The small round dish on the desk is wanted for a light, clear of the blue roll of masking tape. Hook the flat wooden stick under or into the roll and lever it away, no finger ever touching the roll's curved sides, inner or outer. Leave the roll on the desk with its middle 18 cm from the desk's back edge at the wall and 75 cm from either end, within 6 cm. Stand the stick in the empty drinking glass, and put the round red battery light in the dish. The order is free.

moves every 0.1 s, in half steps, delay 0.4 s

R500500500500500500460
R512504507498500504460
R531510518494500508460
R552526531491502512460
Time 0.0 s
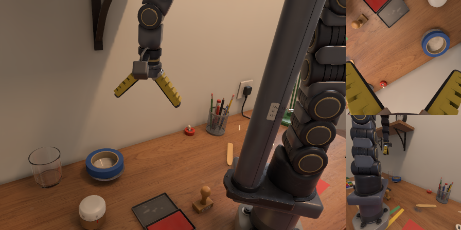C530 R493562369500600501402500519088e533484365

R574546544489502513500
R583558555489502513500
R587566561491500512500
R587566563491500512500
R587564563491502510500
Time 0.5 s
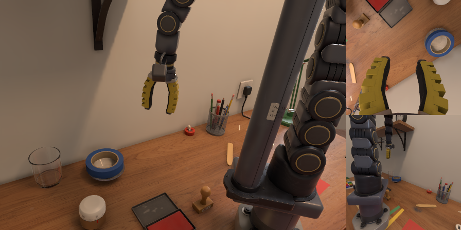C530 R501566374494600496402495520034e540485370

R588562567492502506500
R586562573492502504500
R584562575492502502500
R584562575494500500500e572560570
R584560577494500500500e573562566
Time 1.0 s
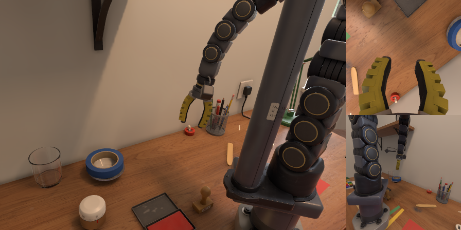C530 R525584390483598486403487521033e560494388

R582562579494500498500e561560561
R578564578494500494500e549562559
R574562582494500492500
R570564580495500490500
R566570580495500490500
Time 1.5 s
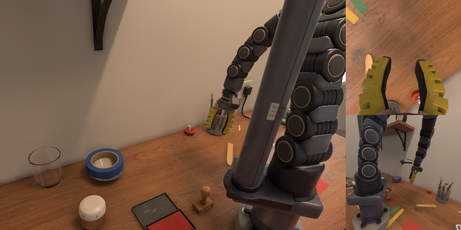C530 R549602413482596478403487522033e583513411

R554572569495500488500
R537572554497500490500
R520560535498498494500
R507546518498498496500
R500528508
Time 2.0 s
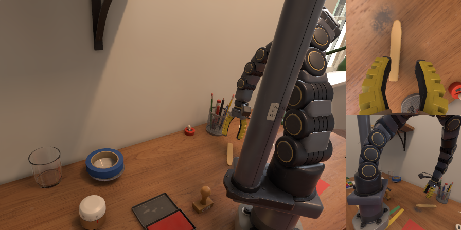C530 R568620434490596473403496523033e588531425

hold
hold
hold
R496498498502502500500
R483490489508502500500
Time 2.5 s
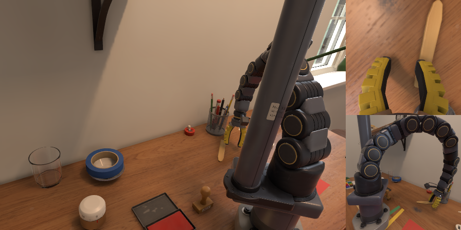C530 R570631438494596471402500522033e584541431

R467480480514502503500
R459480478520502501500e501470478
R457488478522504499500
R455490480524504497500
R461492480524504497500
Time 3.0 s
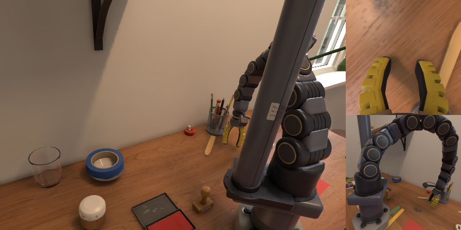C530 R567629436492597477403498523033e584537429

R471494486522504495500
R480494495522504493500
R484494495523502491500
R484496495523502491500
R484498495523504491500
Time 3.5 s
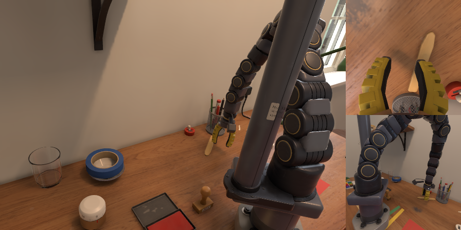C530 R556626431495600498403495525033e570529426

R488506499527504489500e387526440
R492514504531504486500e390548432
R498520504527504487500
R498526504520502493500
R498522502510502497500
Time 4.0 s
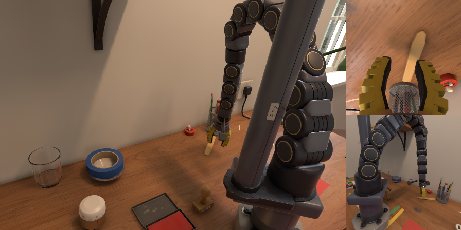C530 R553625430503598518404498527033e546527417

hold
hold
hold
R496502502
R494506504
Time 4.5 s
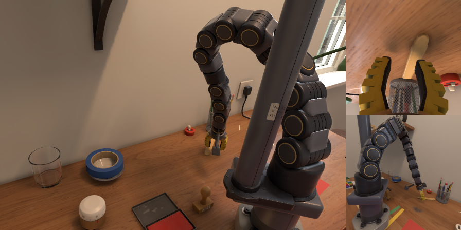C530 R553631431511593535404500529033e526541404

R492506504500502500500
R492506504
R490506503
R492504504500502500500
R492504504
R492506504500502500500
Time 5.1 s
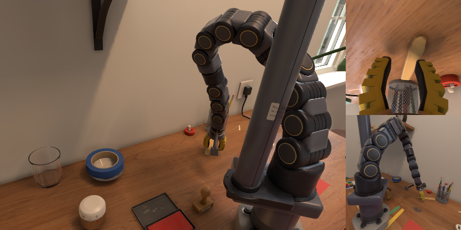C530 R551632431511593535405500530033e525542404

R492506504
R492506504500502500500
R494508502
R496510500
R500510500
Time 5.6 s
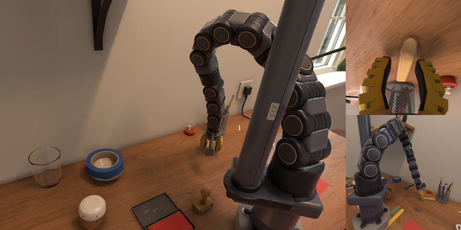C530 R549633432512593535405500531033e524542405

R500510502
R500510502
R500510500
R500500500
hold
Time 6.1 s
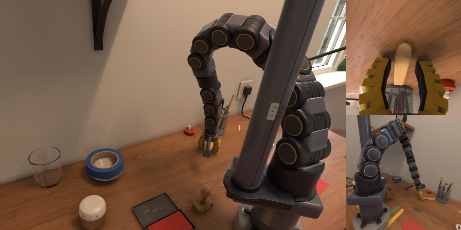C530 R548635433512593535405500532033e523545405

hold
hold
hold
hold
R498506500
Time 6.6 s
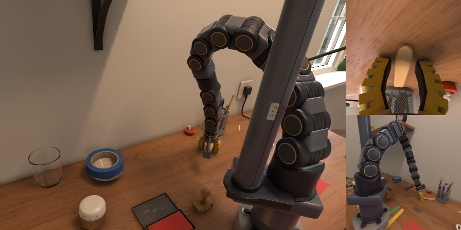C530 R548636433512593535405500532033e523545405

R498510500500500502474
hold
R498510500
hold
R494510502
R494500504
R496486504
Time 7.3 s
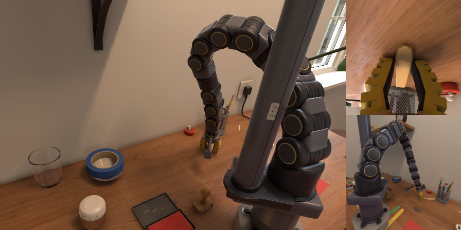C530 R548636432513593534405501533019e523545405

R500466500500500500500
R500456498
R500470498
R502488500
hold
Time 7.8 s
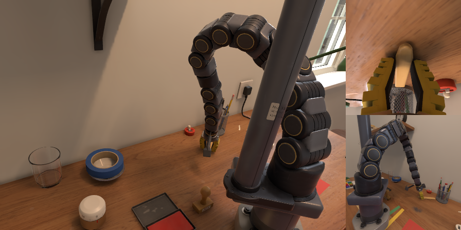C530 R548634433511593535405500532017e523544405

hold
hold
hold
R480482491502500496500
R457466482504500492500
R426466468509502486500
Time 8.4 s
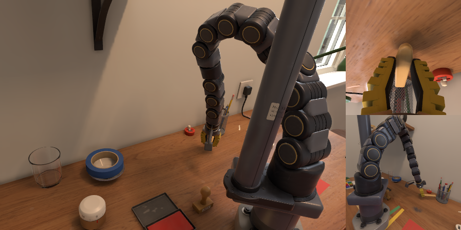C530 R548629433512593535405500532017e525537405

R400474458513506485500
R384478452513506485500
R381480445511504485500
R385482442509502484500
R383482440505500486500
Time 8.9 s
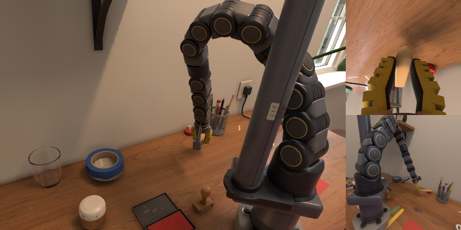C530 R536623428519590539406505533017e516534394

R387480438497498488500
R387476436488498491500e467484484
R393470436482496493500
R397466436474494497500
R400460432462492500500
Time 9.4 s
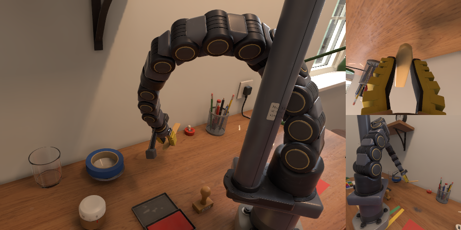C530 R504617412532583546408515536017e499535366

R406456433452490505500
R421454442445486511500
R440458455441484515500
R458464468437484519500
R473474481439486521500
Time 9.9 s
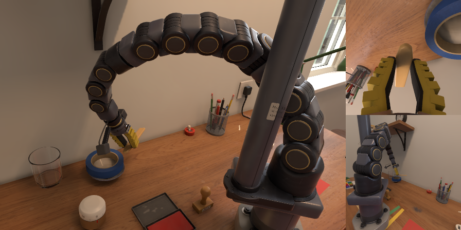C530 R474607391532592522407527524017e490527367

R488486493447488521500
R498496500457488520500
R502506504467492514500
R502512506479494509500
R502508506490496503500
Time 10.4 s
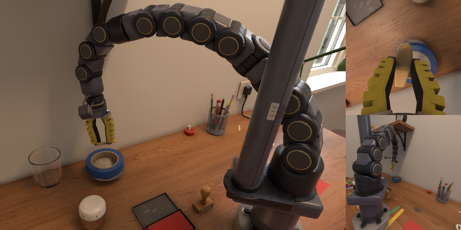C530 R463599384517595473401517498017e492522384

R500502502
hold
hold
R504520502
R510540503
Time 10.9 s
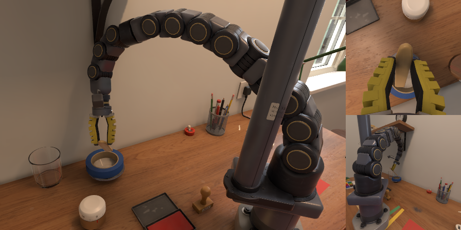C530 R464601384512590457401509491017e493525392

R514544505
R516534505
R524520505500502498500
R530508506
R530502508502502498500
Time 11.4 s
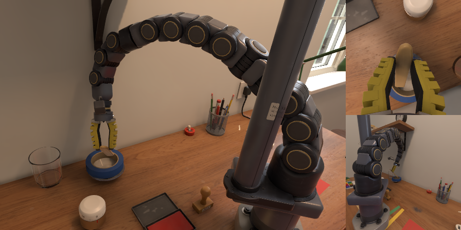C530 R465607385512590457401509491017e493529393

R530500508502500496500
R532500506500500496500
R530504506500502496500
R524510505
R520516505
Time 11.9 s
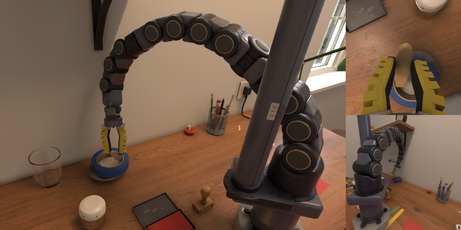C530 R473610387513590458401511492017e496528394

R520520505500500498500
R522522505
R528516506502500498500
R536508508502502496500
R540502510
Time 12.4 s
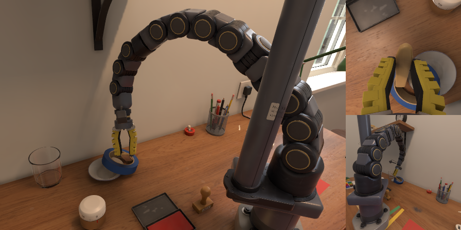C530 R479612388514590458401512493017e498528395

R543502510500502496500
R545502510502502496500
R545500512502500496500
R547498511
R553500513
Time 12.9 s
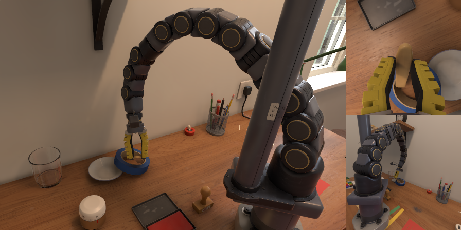C530 R489615391517590459401516494017e502528398

R553500513
R555500513
R557500513
R553500513
R553500513
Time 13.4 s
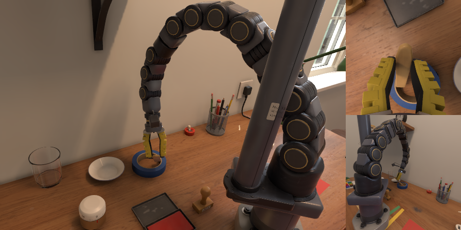C530 R501615394518590460402517494017e507526400

R555500513500502498500
R555500513
R555502513
R551500513
R543496510
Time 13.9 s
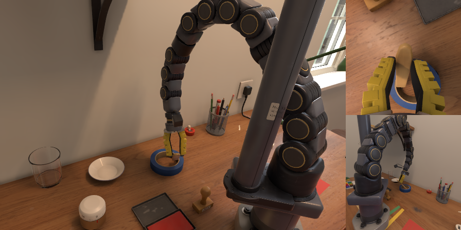C530 R517615398518590460402517495017e518523406

R520480505
R498466500
R488462497
R488466497
R492480498
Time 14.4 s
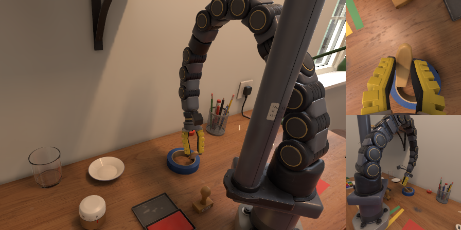C530 R529614400518589459402518495017e526522410

hold
hold
hold
hold
hold
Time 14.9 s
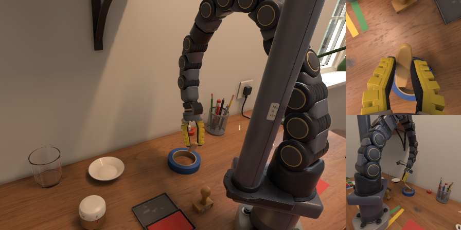C530 R527607400519589459402518495017e527516406

R498498500500500502500e491500489
Re483502483
R500500500e483504481
Re485504483
Re485506483
Re485506481
Re485508481
R498500500e485508479
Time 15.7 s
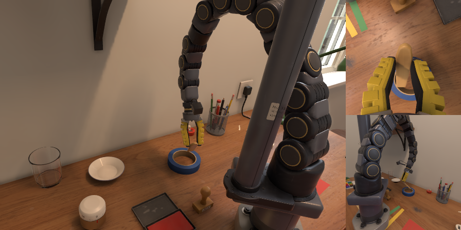C530 R527607400518590459402517495017e523516403

Re485510479
Re487512479
R500500498e489512479
R486484497500506506500e503490490
R466464494497518514500
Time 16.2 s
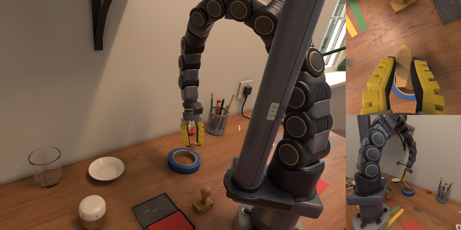C530 R527607400518590460402518496017e519518397

R434454490493530524500
R401456487490540530500
R383462486486544531500
R377468485484544531500
R373472483480542531500
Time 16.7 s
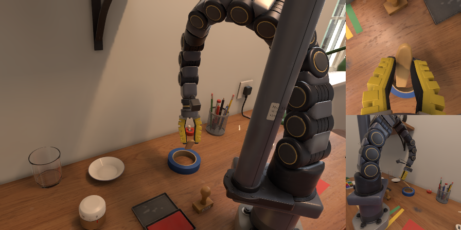C530 R522602399508590457401511504017e521514395

R373472483478540531500
R371472483478540531500
R375472483476540529500
R375472481472540529500
R375470483470538530500
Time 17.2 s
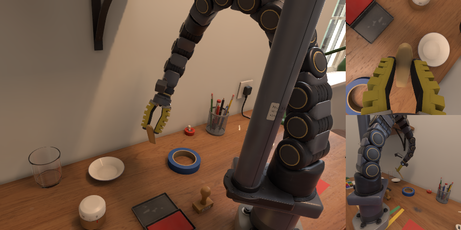C530 R493594395469581451409489539017e522511398

R375472481466536532500
R375476481464536532500e456558500
R395488484464532530500e454564493
R420500490466526528500e456566492
R450508499473518525500e468558496
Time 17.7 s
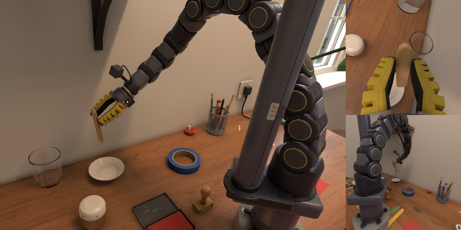C530 R455585389429552453436482575017e515520403

R478518505481510515500e484548505
R494514504489506509500
hold
R502502498500500500500
hold
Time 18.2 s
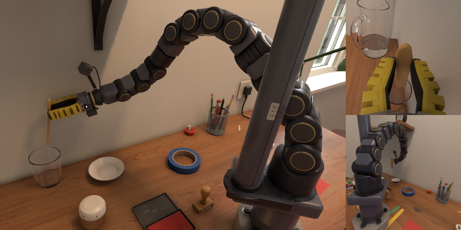C530 R433584386410520461459494591017e506535402

R500502500
R502522498
R506546498
R508562500
R510568501
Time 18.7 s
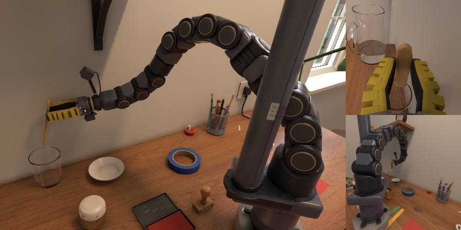C530 R433585386409516462461496592017e506537402

R510572499500500498500
R510568501
R508556500
R506538500
R504524500502500500500
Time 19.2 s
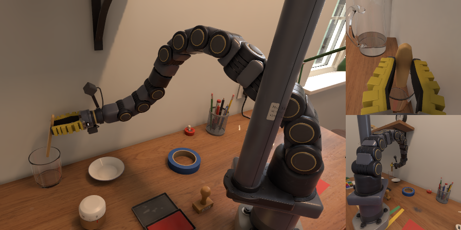C530 R435598386409516462461496592017e504547404

R502518500500500500523
R502512500
hold
R500500500
hold
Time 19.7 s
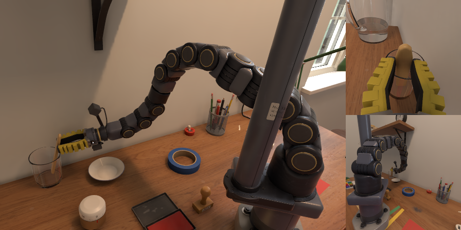C530 R437611386409517462461496592018e503558404

hold
R520488507
R541476516502500498520
R549472523
R547476521504500498500
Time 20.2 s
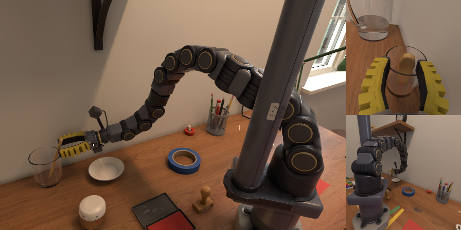C530 R437612386409517462461496592035e503559405

R545486520514498495500
R545496522529498492500
R558502531543498484500
R574502544551496481500
R585506555555492479500e561440519
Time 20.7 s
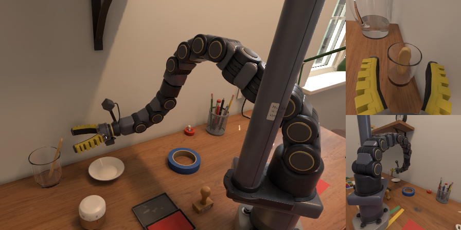C530 R447606391409520462461494592057e514551412

R593508557557488477500
R595512561556486473500
R595508565554484473500
R596510567554482473500
R596510569554480471500
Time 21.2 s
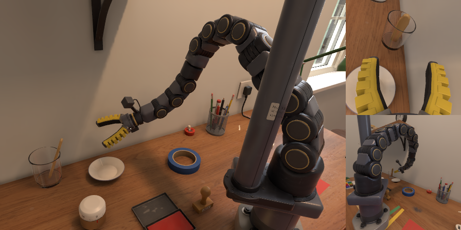C530 R464607400415544471454466582057e526540417

R594510569550478469500
R594510571548476469500
R594512573548476467500
R592512573546474464500
R588516573542472462500
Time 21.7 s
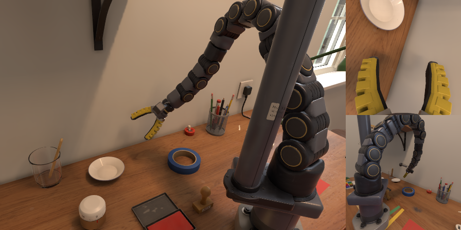C530 R490609418432573489433445549057e541527419

R586518573538470460500
R580522572536470460500
R572526568534470460500
R557532557528474463500
R540534546522478467500
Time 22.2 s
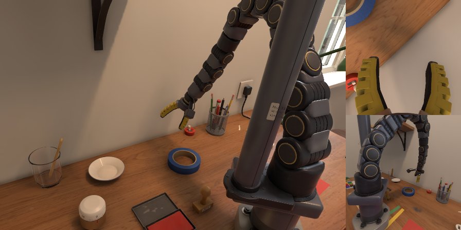C530 R517613439461591512408460503057e547521420

R522530531515486475500
R507524516511490485500
R502514508
hold
hold
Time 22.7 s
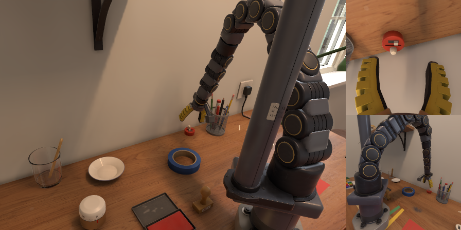C530 R532620455485594529404492475057e546526424

hold
hold
R500518500
R500536500
R500542504
R500538508
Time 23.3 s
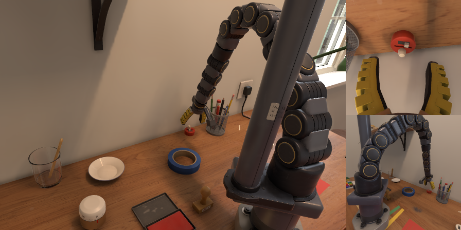C530 R533623457490594533405500470057e545529426

R497530510
R498524508
R500514506
hold
hold
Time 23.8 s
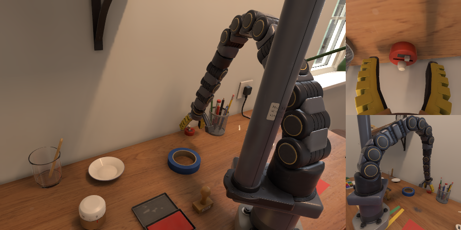C530 R533632458490594533405500470057e547538430

R500500500500502500473
hold
hold
hold
hold
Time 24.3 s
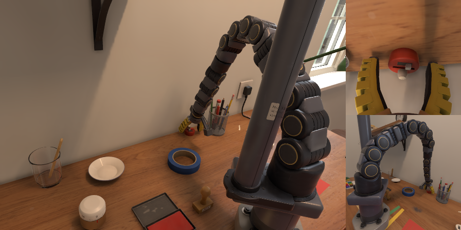C530 R533634459489594533405500470057e547540431

hold
R494480496498494498495
R488460491496488498500
R477448477496480498500
R457444452494468494500
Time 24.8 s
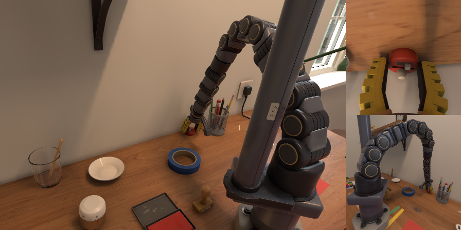C530 R533634459490594533404500471038e547540431

R434448426492458492500e422450424
R425468412492454492500e422466422
R415480407492452496500
R409490405492452498500
R409496409494452498500
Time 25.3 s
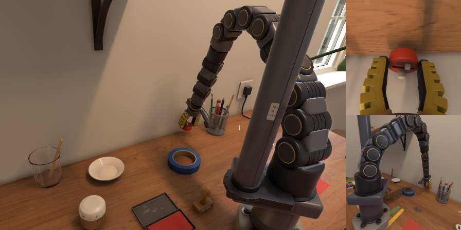C530 R525622451488595528412503453037e533527418

R409502411496454500500
R407504411496454502500
R405504413496452504500
R403506415498450506500
R402508419499450510500e450516455
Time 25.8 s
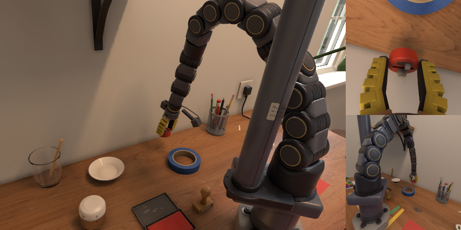C530 R502618427483597515441502419037e516524401

R408510425501450512500
R419510436501452512500
R436510454503458510500
R459514474504468508500
R483522489502482506500
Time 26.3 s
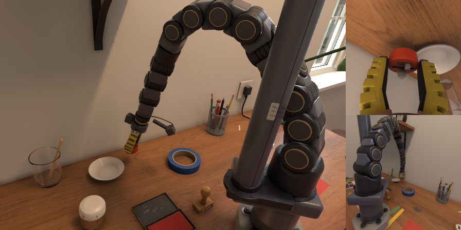C530 R479620406474597504478498402037e505526389

R494528498500492504500
R500526500
hold
hold
hold
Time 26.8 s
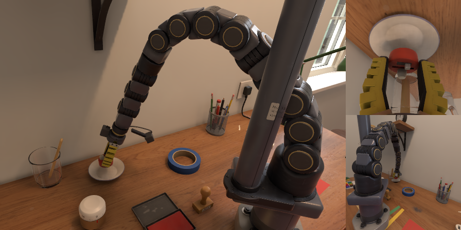C530 R465624394467594496512500401037e498532387

hold
R500502502
R500506500
R500508500
R500508500
R500510500
